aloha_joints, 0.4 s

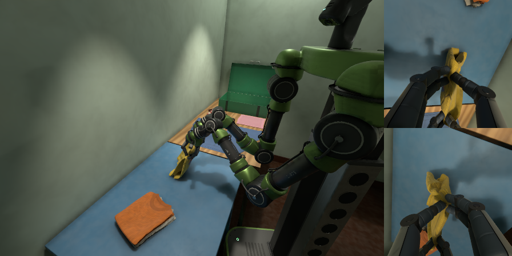R joints 9 -5 138 10 -81 168, 479 -265 170, 22 -2 -97, -97 -9 -22, 0, tips 0 -12 143, 12 3 147, -12 2 146. L joints -47 19 107 -26 -79 -153, 508 -145 169, 22 -5 -98, 95 -24 22, 0, tips 0 13 144, 12 -4 147, -12 -3 146. Torso joints 579. Base. Camera 449 640 742, 5 -89 -46, -100 -7 2
[-0.823, 0.339, 1.864, -0.458, -1.387, -2.677, 0.00, 0.000, 0.013, 0.144, 0.012, -0.004, 0.147, -0.012, -0.003, 0.146, 0.164, -0.079, 2.409, 0.176, -1.421, 2.936, 0.00, 0.000, -0.012, 0.143, 0.012, 0.003, 0.147, -0.012, 0.002, 0.146, 0.579, 0.000, 0.000, 0.000]

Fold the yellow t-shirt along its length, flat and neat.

[-0.804, 0.422, 1.859, -0.445, -1.444, -2.726, 0.00, 0.000, -0.014, 0.129, 0.012, 0.018, 0.134, -0.012, 0.017, 0.134, 0.164, 0.041, 2.418, 0.174, -1.547, 2.959, 0.00, 0.000, 0.013, 0.130, 0.012, -0.019, 0.134, -0.012, -0.018, 0.134, 0.579, 0.000, 0.000, 0.000]
